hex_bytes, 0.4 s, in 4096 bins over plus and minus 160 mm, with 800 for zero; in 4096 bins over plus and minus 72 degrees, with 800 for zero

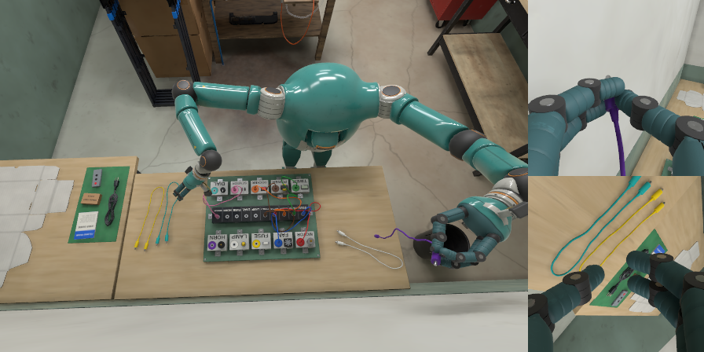R -324 935 309, -60 76 -24, -45 -57 -69, 18, tips 0 -18 146, 12 17 147, -12 17 147. L 319 472 45, -85 0 -53, -53 0 85, 0, tips 0 8 143, 12 -1 144, -12 -15 147. Base. Camera 1951, -1 93 38, 100 1 0

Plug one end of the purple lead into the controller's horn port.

800800800800800800D9E800800800800800800800800800800800800800800800FFF800800800800800800800800800800800800
